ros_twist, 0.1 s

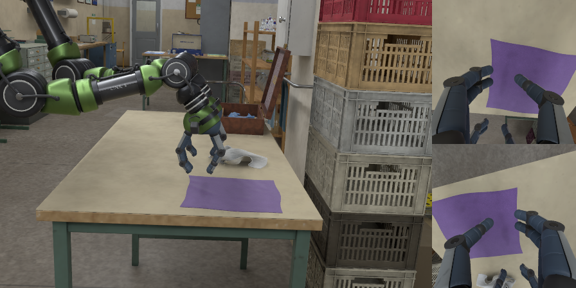R 649 -83 944, -1 0 -100, -100 6 1, 35, tips 0 -27 146, 12 26 146, -12 26 146. L 648 70 946, -1 0 -100, 100 7 -1, 36, tips 0 27 145, 12 -26 147, -12 -26 146. Base. Camera 725 -1197 1286, -3 97 -25, 100 5 5

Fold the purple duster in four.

right_twist: {linear: {x: 0.137, y: 0.010, z: -0.084}, angular: {x: 0.00, y: 0.00, z: 0.00}}
right_gripper: {position: 0.035}
right_thumb: {thumb_x: 0.000, thumb_y: 0.000, thumb_z: 0.000}
right_index: {index_x: 0.000, index_y: 0.000, index_z: 0.000}
right_middle: {middle_x: 0.000, middle_y: 0.000, middle_z: 0.000}
left_twist: {linear: {x: 0.137, y: -0.007, z: -0.070}, angular: {x: 0.00, y: 0.00, z: 0.00}}
left_gripper: {position: 0.035}
left_thumb: {thumb_x: 0.000, thumb_y: 0.000, thumb_z: 0.000}
left_index: {index_x: 0.000, index_y: 0.000, index_z: 0.000}
left_middle: {middle_x: 0.000, middle_y: 0.000, middle_z: 0.000}
cmd_vel: {linear: {x: 0.000, y: 0.000}, angular: {z: 0.00}}
